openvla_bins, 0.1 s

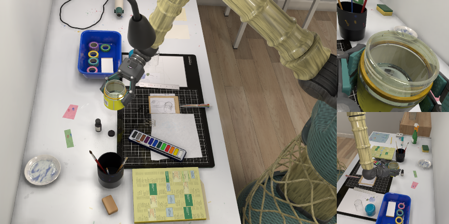R -200 -60 1375, -52 83 -20, -85 -47 25, 82. Camera 1183, 11 -61 -78

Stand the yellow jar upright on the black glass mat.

140 122 140 128 128 128 177
